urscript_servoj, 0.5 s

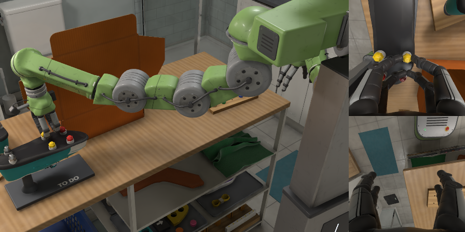R joints 24 -29 82 63 113 156 -1, 415 -342 113, 0 0 -100, 0 100 0, 126, tips 18 -74 147, 18 74 147, -18 74 147, -18 -74 147. L joints 52 56 18 33 127 142 -97, 459 667 185, 1 -7 -100, 99 16 0, 13, tips 19 15 146, 18 -15 147, -18 -6 143, -18 6 144. Torso joints 749. Base. Camera -613 790 982, 71 -38 -59, -47 -88 1
servoj([0.4115, -0.5054, 1.4248, 1.1009, 1.9728, 2.7226, -0.0095]) # right
rq_move(0) # right
set_thumb([0.018, -0.074, 0.147]) # right
set_index([0.018, 0.074, 0.147]) # right
set_middle([-0.018, 0.074, 0.147]) # right
set_ring([-0.018, -0.074, 0.147]) # right
servoj([0.9116, 0.9840, 0.3100, 0.5791, 2.2230, 2.4803, -1.7010]) # left
rq_move(228) # left
set_thumb([0.019, 0.015, 0.146]) # left
set_index([0.018, -0.015, 0.147]) # left
set_middle([-0.018, -0.006, 0.143]) # left
set_ring([-0.018, 0.006, 0.144]) # left
set_torso([0.749])
set_base([0.000, 0.000, 0.0000])

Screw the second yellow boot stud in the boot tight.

servoj([0.4109, -0.5036, 1.4239, 1.0997, 1.9727, 2.7226, -0.0089]) # right
servoj([0.9106, 0.9674, 0.3875, 0.4903, 2.2163, 2.4576, -2.0847]) # left
rq_move(255) # left
set_thumb([0.018, 0.006, 0.142]) # left
set_index([0.020, 0.001, 0.141]) # left
set_middle([-0.018, 0.000, 0.140]) # left
set_ring([-0.018, 0.000, 0.141]) # left
set_base([0.000, 0.000, -0.0005])
